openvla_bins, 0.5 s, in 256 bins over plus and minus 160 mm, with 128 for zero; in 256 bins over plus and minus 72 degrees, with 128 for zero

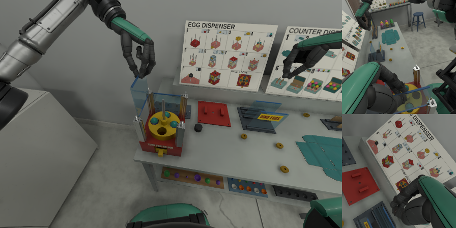R 391 -131 404, -2 67 74, -36 -70 62, 0, tips 15 43 124, 24 51 126, 7 51 125, -10 41 60, -22 41 55. L -89 -117 351, -2 93 38, -100 -3 2, 0, tips 15 -39 124, 23 -51 125, 6 -53 124, -10 -43 56, -22 -42 51. Base. Head -6 41. Camera 1297, 1 -66 -75

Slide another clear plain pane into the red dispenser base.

128 128 128 128 128 128 0 128 128 128 128 128 128 128 128 128 128 128 128 128 128 128 127 144 146 128 128 128 0 128 128 128 128 128 128 128 128 128 128 128 128 128 128 128 128 128 128 128 128
